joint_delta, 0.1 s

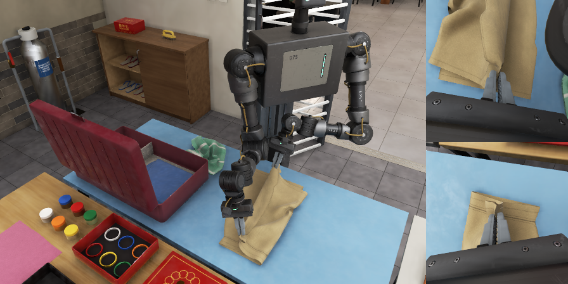R joints 9 -10 35 109 12 -95 -19, 457 -397 92, 35 5 -94, -43 -88 -21, 4. L joints 24 4 -105 118 2 -88 61, 166 -115 107, 25 -41 -88, -74 -66 10, 6. Torso joints 896. Base. Camera 1232 -727 1104, -78 23 -58, 31 95 -3

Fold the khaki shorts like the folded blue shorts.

R497501514491498504487496 L481491500474500521496501 B500500500
